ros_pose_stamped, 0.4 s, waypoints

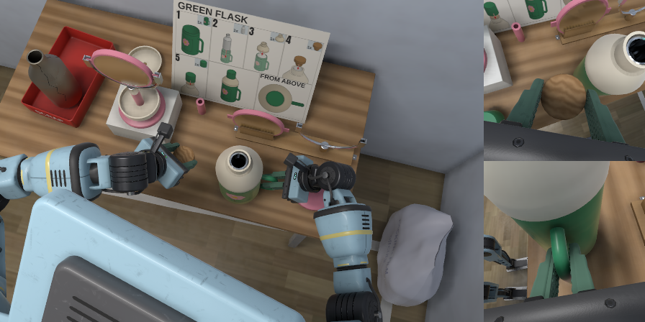R 514 -116 853, -5 73 -69, 100 7 -1, 14. L 483 93 1004, 50 -27 -82, -50 -87 -2, 50. Base. Camera 205 -124 2024, 28 7 -96, 25 -97 0
right_pose: {position: {x: 0.5143, y: -0.1156, z: 0.8525}, orientation: {x: -0.628, y: -0.670, z: -0.268, w: 0.292}}
right_gripper: {position: 0.0137}
left_pose: {position: {x: 0.4832, y: 0.0930, z: 1.0038}, orientation: {x: 0.922, y: -0.249, z: 0.288, w: 0.067}}
left_gripper: {position: 0.0497}
base: {forward: 0.0000, left: 0.0000, turn_left: 0.000}

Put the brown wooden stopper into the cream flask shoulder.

right_pose: {position: {x: 0.5143, y: -0.1156, z: 0.8527}, orientation: {x: -0.628, y: -0.669, z: -0.269, w: 0.292}}
right_gripper: {position: 0.0005}
left_pose: {position: {x: 0.4978, y: 0.0248, z: 1.0641}, orientation: {x: 0.922, y: -0.249, z: 0.288, w: 0.067}}
left_gripper: {position: 0.0397}
base: {forward: 0.0000, left: 0.0001, turn_left: 0.000}
